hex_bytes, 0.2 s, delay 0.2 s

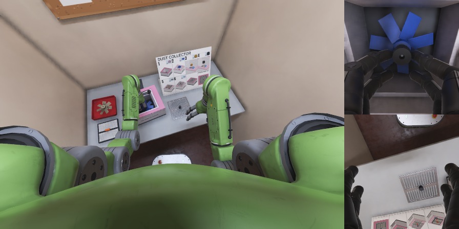R 160 591 262, 0 100 0, -100 0 -5, 126, tips 18 -74 147, 18 74 147, -18 74 147, -18 -74 147. L -223 748 416, 0 100 0, 39 0 -92, 27, tips 18 21 147, 18 -21 147, -18 -21 147, -18 22 146. Base. Camera 1624, 0 91 41, 100 0 0

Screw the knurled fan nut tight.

8008008008008008000008008008008008008008008008008008008008017F88097FC7FF875F068007557BE8008E779C8008E779D80072179D800800800
